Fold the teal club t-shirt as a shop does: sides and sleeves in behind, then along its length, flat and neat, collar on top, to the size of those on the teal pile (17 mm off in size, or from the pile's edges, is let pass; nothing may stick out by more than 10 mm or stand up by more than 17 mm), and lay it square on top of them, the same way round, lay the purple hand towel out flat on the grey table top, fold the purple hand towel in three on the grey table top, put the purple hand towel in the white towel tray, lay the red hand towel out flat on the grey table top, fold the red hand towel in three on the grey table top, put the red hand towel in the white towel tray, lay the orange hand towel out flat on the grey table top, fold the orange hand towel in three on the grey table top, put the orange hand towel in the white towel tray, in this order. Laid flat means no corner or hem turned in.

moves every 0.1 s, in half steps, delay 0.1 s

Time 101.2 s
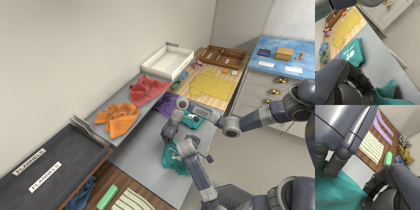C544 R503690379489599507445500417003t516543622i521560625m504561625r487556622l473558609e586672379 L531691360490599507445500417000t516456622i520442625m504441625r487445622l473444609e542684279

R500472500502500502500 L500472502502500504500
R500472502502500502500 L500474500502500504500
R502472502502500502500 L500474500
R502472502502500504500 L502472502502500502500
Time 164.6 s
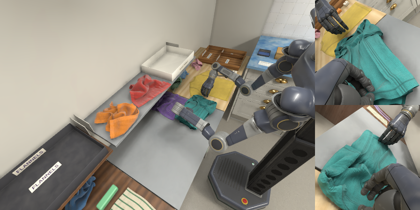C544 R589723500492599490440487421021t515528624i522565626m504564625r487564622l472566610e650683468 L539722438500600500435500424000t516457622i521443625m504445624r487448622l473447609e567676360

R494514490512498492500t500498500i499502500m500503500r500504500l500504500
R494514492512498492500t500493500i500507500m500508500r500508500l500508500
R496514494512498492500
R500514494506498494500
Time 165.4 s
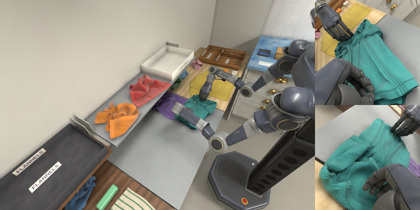C544 R588730499500600499441500419037t514521624i521573626m504573625r487574622l472575610e650684466 L539722438500600500435500424000t516457622i521443625m504445624r487448622l473447609e567676360

R502514498
R502514498
R502516498
hold
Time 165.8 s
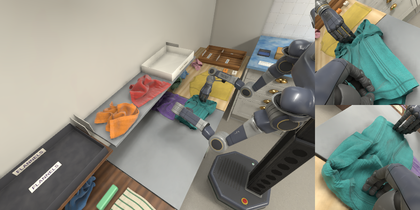C544 R588734499500600499441500419037t514521624i521573626m504573625r487574622l472575610e650684466 L539722437500600500435500424000t516457622i521443625m504445624r487448622l473447609e567676360

hold
hold
R502500500t501501500i500498500m500498500r500498500l500499500
R504500502t501503500i500496500m500496500r500497500l500497500
R504498504t501505499i500496499m500499499r500493500l500493500
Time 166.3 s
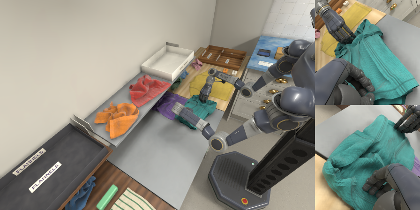C544 R588734499500600500441500419034t515522624i521571626m504572625r487572622l472574610e650684466 L539722437500600500435500424000t516457622i521443625m504445624r487448622l473447609e567676360

R504498504t500503500i500496500m500497500r500497500l500498500
R504498504t500502500i500497500m500499500r500494500l501494500
R504498502t500507499i499495499m500497500
R504498502t501515497i499491498m500495499r500495500l500495500
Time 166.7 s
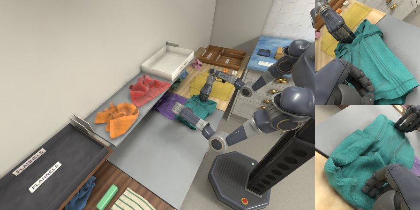C544 R588734500500600499441499419026t515527624i521566625m504569625r487565622l473567610e650684467 L539722437500600500435500424000t516457622i521443625m504445624r487448622l473447609e567676360

R504498502t501515496i499491498m500495499l500497500
R504498504t501511497i500493498m500495499r500497500l500497500
Rt500507498i500495499m500496499r500497500l500496500
R504498502m500496499r500497500
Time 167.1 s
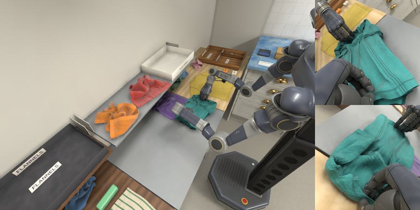C544 R589734501500600499441499419004t516541620i521557623m504563624r487561622l472563610e650684467 L539722437500600500435500424000t516457622i521443625m504445624r487448622l473447609e567676360

Rt500504499i500496499r500497500l500497500
R502498502t500504499m500497500r500497500l500498500
R502500502t500505499i500495499l500498499
Rm500498500r500498500l500498499
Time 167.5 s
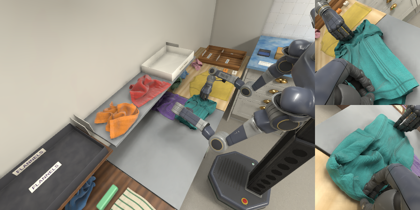C544 R589734502500600499441499419002t516542621i521557624m504560624r487558622l472560609e650684468 L539722437500600500435500424000t516457622i521443625m504445624r487448622l473447609e567676360

R502498500t500506499i500494499m500498500r500498500l500498500
Rt500507498m500497500r500498500l500498500
Ri500493498r500497500l500498500
Rt500508497i499492498m500496499l500498500
